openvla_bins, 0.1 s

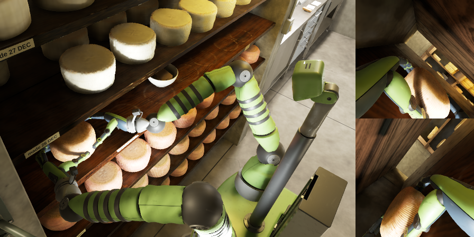R -329 58 1087, -79 50 -36, -62 -58 53, 118, tips 15 -23 143, 22 113 142, 6 111 143. L -371 111 1024, 9 -46 88, 98 18 0, 118, tips 15 19 143, 21 -116 142, 5 -113 143. Camera 2121, 10 -71 -69

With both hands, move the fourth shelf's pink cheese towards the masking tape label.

128 128 128 128 128 128 226 127 127 128 128 129 128 128 129 128 128 128 128 128 128 128 224 128 129 128 128 127 128 128 127 128
